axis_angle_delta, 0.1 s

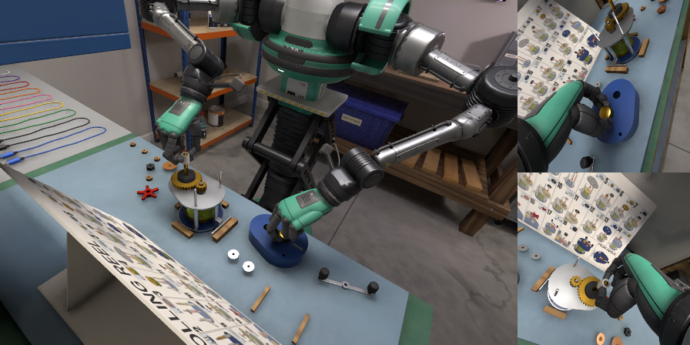R 521 -20 165, 1 10 -99, 100 -1 0, 5, tips 18 32 107, 18 60 108, 7 44 68, -10 41 60, -21 40 54. L 468 239 65, 2 -2 -100, -74 68 -2, 20, tips 15 -30 124, 24 -64 125, 6 -65 125, -10 -43 56, -22 -42 51. Base. Camera 857 358 525, -70 -38 -60, -56 82 12

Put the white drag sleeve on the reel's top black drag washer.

right position: -0.1 0.0 -1.1; gripper: 0.1; thumb: 0.1 0.2 -0.1; index: 0.0 -0.4 -0.1; middle: 0.0 0.0 0.0; ring: 0.0 -0.1 0.1; little: 0.0 0.0 0.0
left position: 0.0 0.0 0.0; gripper: 0.5; thumb: 0.1 -1.8 -0.6; index: -0.2 0.9 -0.3; middle: 0.0 0.9 -0.3; ring: 0.0 0.0 0.0; little: 0.1 0.0 0.0
base: 0.0 0.0 0.0
